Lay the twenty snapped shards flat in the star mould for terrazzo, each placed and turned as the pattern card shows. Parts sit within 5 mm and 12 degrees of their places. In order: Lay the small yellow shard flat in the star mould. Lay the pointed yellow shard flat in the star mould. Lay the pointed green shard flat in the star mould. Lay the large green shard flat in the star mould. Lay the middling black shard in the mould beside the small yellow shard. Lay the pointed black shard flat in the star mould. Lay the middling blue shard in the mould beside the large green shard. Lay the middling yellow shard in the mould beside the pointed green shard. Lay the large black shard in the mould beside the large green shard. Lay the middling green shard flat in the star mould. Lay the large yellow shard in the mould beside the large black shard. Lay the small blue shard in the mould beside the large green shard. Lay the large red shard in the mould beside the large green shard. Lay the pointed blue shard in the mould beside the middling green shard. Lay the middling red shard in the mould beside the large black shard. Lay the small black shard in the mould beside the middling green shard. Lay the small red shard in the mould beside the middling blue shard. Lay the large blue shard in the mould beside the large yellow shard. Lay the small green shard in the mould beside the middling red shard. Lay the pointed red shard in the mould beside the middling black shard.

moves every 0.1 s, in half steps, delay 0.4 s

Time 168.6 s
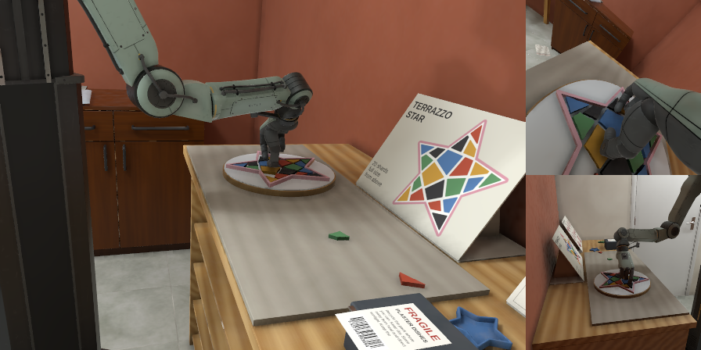C520 R515592533500600500479500598025t522526629i522585631m508554576r486552568e451533462

R500496500
R500490500
R500484497m500500503r500499503
R502480493t500503499i500499499m499500509r500498508
R508478477t500506499i500496499
R516478458500498500500i501495500
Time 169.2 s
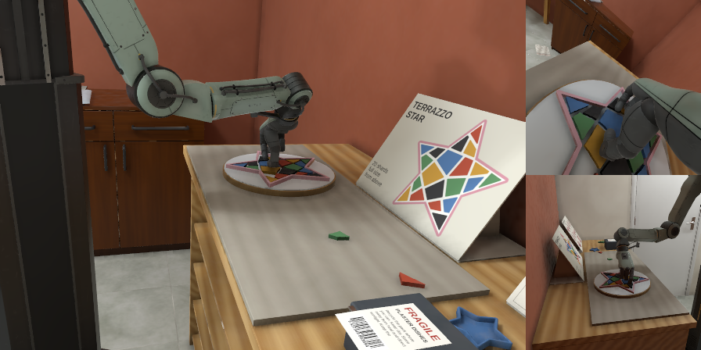C520 R515591533500600500479500598028t522524629i522589631m508553580r486550571e451533462

R526482434500496500500i500495500
R536486414500496500500t500502500i500495500
R542492399498496501500i501495500
R545496390498494501500t500502500
R547500386498494501500t500502500
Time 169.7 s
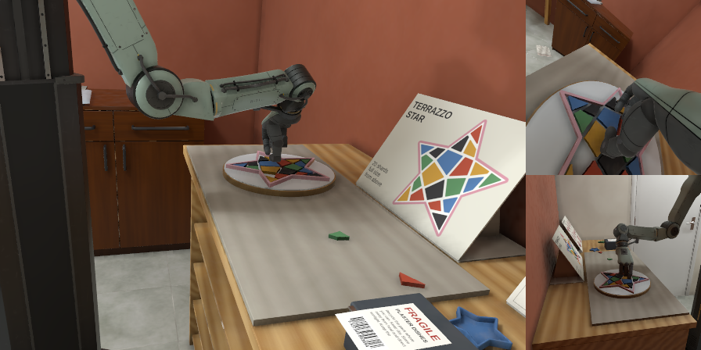C520 R517586527500600500478500598022t522529628i522586630m508553589r486548579e451534460

R548500387498494501500t500499500
R548500387497494500500t500501499i500497499m500500498r500500499
R547500386497494500500t500501500i500499500m500500501r500500501
R547500386i500499500m500499500r500501500
R546502387498496501500t500503499i500497499m500500498r500501498
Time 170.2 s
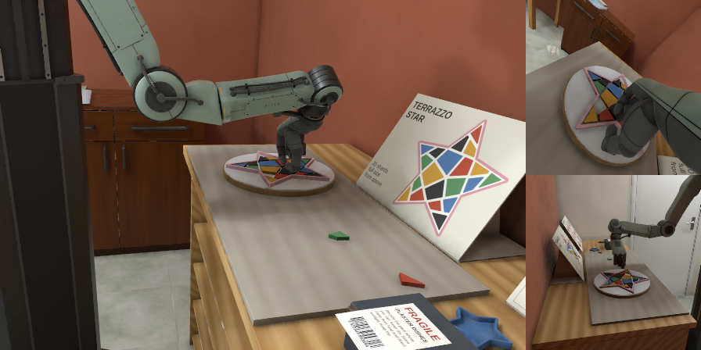C520 R527584500500600501474499596015t522532628i523580630m508553589r486548579e457533451

R547506386497494500500t500501500i500501500m500500501r500500501
R547510388497494500500r500499501
R544514395497494500500m500500502
R542516402
R534518418499496498500
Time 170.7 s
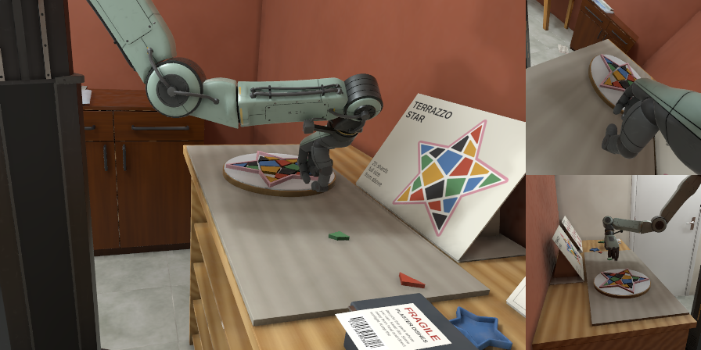C520 R539584468500600501469499595012t522534628i523578630m508552588r486549579e468527440

R525518439
R515516464497498500500
R509512481
R504508492
R502504499
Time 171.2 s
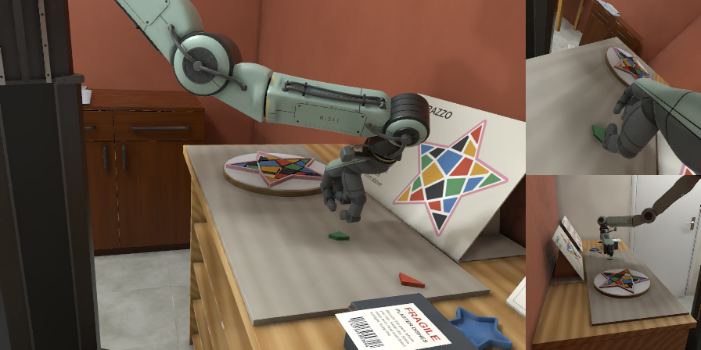C520 R550589440500600501465499593013t522534628i524579630m508552590r486548580e483514428

hold
R500500500
hold
hold
R492510506
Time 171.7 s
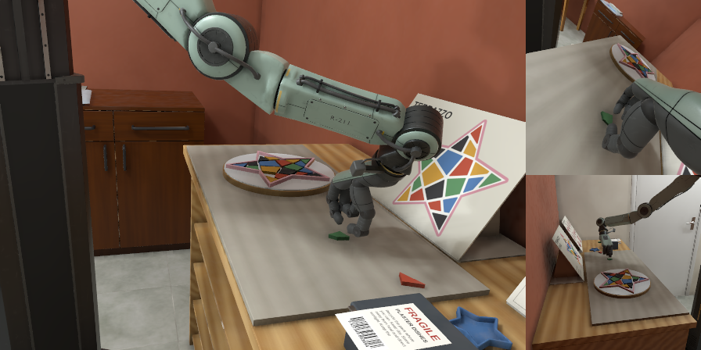C520 R552592435500600500464500593013t522534628i524579630m508552590r486548580e489508425

R483520510
R483524510
R490522507
R495516504
R498510501t500501500i500499500
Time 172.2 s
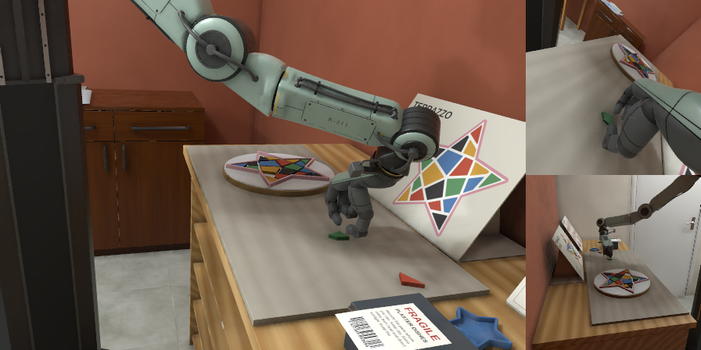C520 R552593435500600500464500593013t522534628i524579630m508552590r486548580e488509425

Rt500505500i500496500
hold
Ri500496500
Ri500496500
Rt500496500i500500501
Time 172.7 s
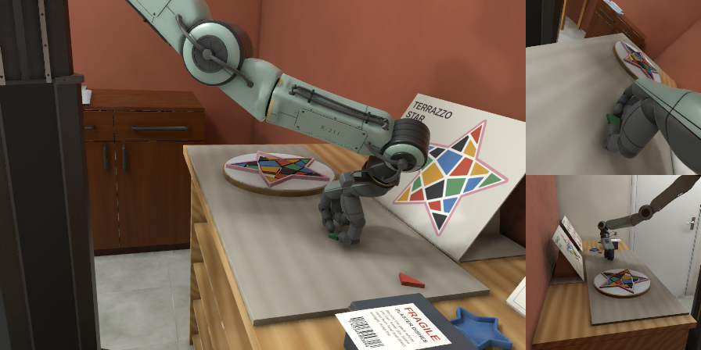C520 R549598437500600500464500593012t522535628i524579630m508552590r486548580e486510426

Rt500499499i500498499m500500499r500500499
Rt501502499i501496498m500500496r500500496
Rt501504499
Rm500500496r500500496
Rt500504499i500496499m500500496r500500497
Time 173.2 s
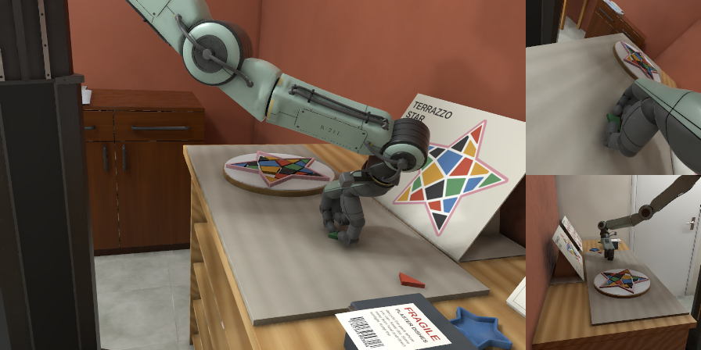C520 R549598437500600500464500593008t522537628i524575631m508552590r486548580e486510426

R500492500m500500496r500500497
R500484500m500500496r500501497
R498474501t500505498i501495498m500500496r500501497
R495466506
R490462520500506500500m501500497r500501497
